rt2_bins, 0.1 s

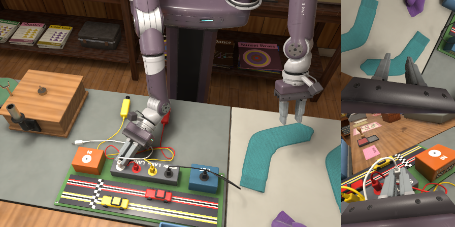R 601 -148 69, 84 -41 -36, -44 -90 -1, 13. L 453 361 206, 37 16 -91, 24 -97 -7, 36. Base. Camera 1037 83 891, -62 -10 -78, -15 99 0

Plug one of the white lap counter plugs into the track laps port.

0 128 128 128 128 128 128 255 128 128 128 128 128 128 157 128 128 128
